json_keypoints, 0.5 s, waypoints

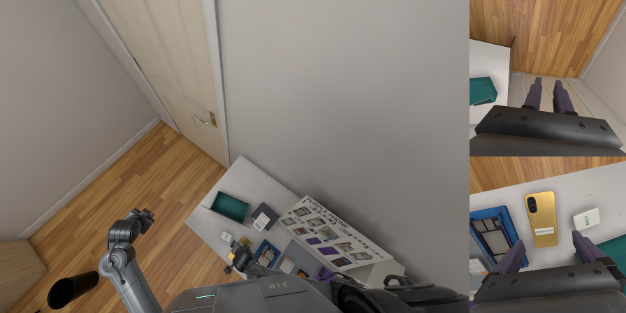R 53 -21 903, 2 0 -100, 71 71 1, 94. L 275 383 1106, 28 16 -95, 60 74 30, 26. Base. Head -7 69. Camera 215 -7 1863, 36 -4 -93, -12 -99 0
{"right": {"points": [51.2, -21.1, 1023.0, 13.0, -61.6, 902.4, 93.8, 18.8, 903.7]}, "left": {"points": [241.0, 363.9, 1219.6, 288.2, 399.6, 1112.8, 260.8, 365.7, 1099.1]}, "base": [0.0, 0.0, 0.000], "head": [-0.122, 1.200]}

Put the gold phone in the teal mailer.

{"right": {"points": [40.4, -6.0, 998.0, -2.3, -43.7, 878.0, 83.5, 31.3, 878.0]}, "left": {"points": [242.1, 363.7, 1220.1, 288.3, 399.6, 1112.9, 260.8, 365.7, 1099.5]}}
